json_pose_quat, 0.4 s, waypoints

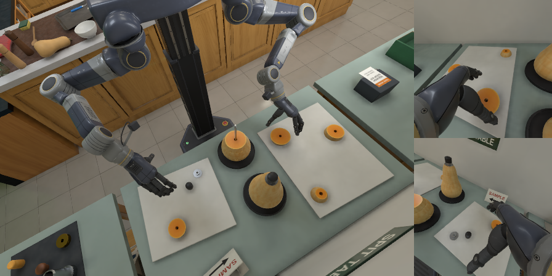R 435 -313 219, -6 36 -93, 99 17 0, 96, tips 15 -31 112, 21 123 113, 4 124 114, -13 125 110, -29 118 91. L 465 204 104, 28 -32 -90, -80 -60 -3, 96, tips 15 17 121, 21 -110 123, 3 -110 123, -13 -111 119, -28 -109 99. Base. Camera 757 -198 866, -48 11 -87, 45 88 -14
{"right": {"position": [0.435, -0.313, 0.219], "rotation": [0.142, -0.635, -0.751, -0.118], "gripper": 0.096, "thumb": [0.015, -0.031, 0.112], "index": [0.021, 0.123, 0.113], "middle": [0.004, 0.124, 0.114], "ring": [-0.013, 0.125, 0.110], "little": [-0.029, 0.118, 0.091]}, "left": {"position": [0.465, 0.204, 0.104], "rotation": [0.085, 0.873, -0.437, 0.201], "gripper": 0.096, "thumb": [0.015, 0.017, 0.121], "index": [0.021, -0.110, 0.123], "middle": [0.003, -0.110, 0.123], "ring": [-0.013, -0.111, 0.119], "little": [-0.028, -0.109, 0.099]}, "base": [0.000, 0.000, 0.000]}

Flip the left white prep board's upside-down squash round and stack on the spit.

{"right": {"thumb": [0.015, -0.031, 0.111], "middle": [0.004, 0.125, 0.113], "little": [-0.029, 0.120, 0.089]}, "left": {"position": [0.466, 0.209, 0.082], "rotation": [0.082, 0.880, -0.422, 0.202], "thumb": [0.015, 0.016, 0.121], "index": [0.021, -0.112, 0.121], "middle": [0.004, -0.110, 0.124], "little": [-0.028, -0.110, 0.098]}}
